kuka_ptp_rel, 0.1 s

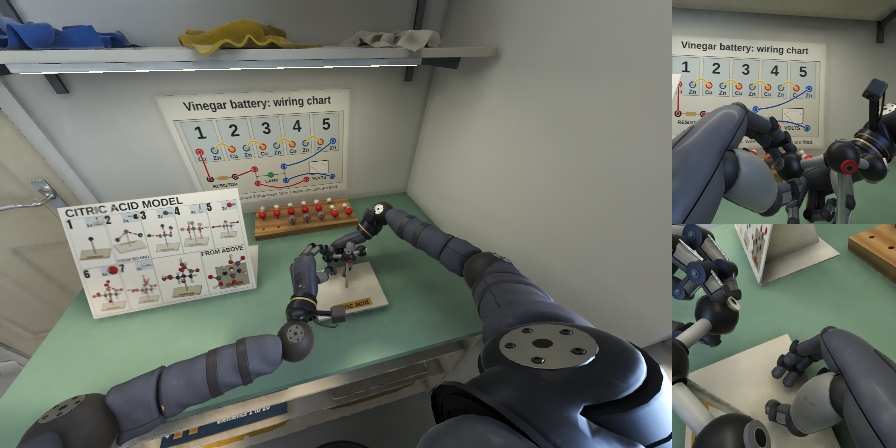R joints 40 50 -41 72 110 -79 -17, 499 -266 35, -54 49 -69, 76 63 -15, 21, tips 15 29 125, 24 66 125, 7 64 125, -10 40 66, -21 39 60. L joints 56 6 -97 97 -43 -60 135, 489 -221 133, 47 -78 -42, -72 -7 -69, 23, tips 15 -26 124, 24 -65 126, 5 -64 125, -10 -42 57, -22 -41 51. Torso joints 710. Base. Head -30 39. Camera 122 -41 583, 67 -38 -63, -49 -87 0

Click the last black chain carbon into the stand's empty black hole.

R: PTP_REL {A1 -0.05, A2 0.06, A3 0.03, A4 0.08, A5 0.03, A6 0.02, A7 0.00}
R: GRIP(29.5)
L: PTP_REL {A1 -0.13, A2 -0.25, A3 -0.01, A4 0.06, A5 0.01, A6 -0.24, A7 -0.26}
L: GRIP(7.5)
L: SET_index({index_x 0.5, index_y 1.2, index_z -0.2})
L: SET_middle({middle_x 0.4, middle_y 1.3, middle_z -0.2})
L: SET_ring({ring_x 0.1, ring_y -1.1, ring_z -1.2})
